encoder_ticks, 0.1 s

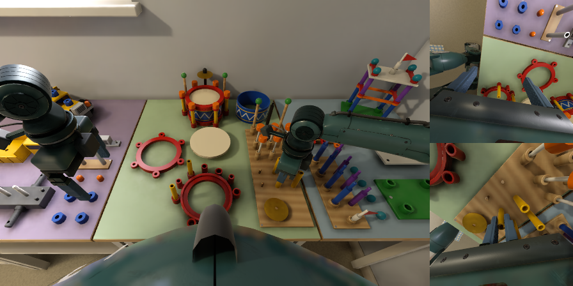R joints 72 49 -91 110 73 -81 2, 412 -199 62, 0 -1 -100, 87 -50 1, 14. L joints 77 71 -76 130 87 -93 -31, 343 269 185, 1 -1 -100, 100 0 1, 100. Torso joints 367. Base. Head 0 48. Camera 108 0 546, 67 0 -74, 0 -100 0
2865,2605,1013,3296,2883,1130,2071,14,2923,2855,1187,3530,3044,985,1691,100,367,0,0,2048,2048,2594

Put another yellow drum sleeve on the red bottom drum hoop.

2878,2610,1023,3307,2898,1113,2072,8,2923,2855,1187,3530,3043,985,1691,100,367,0,0,2048,2048,2594
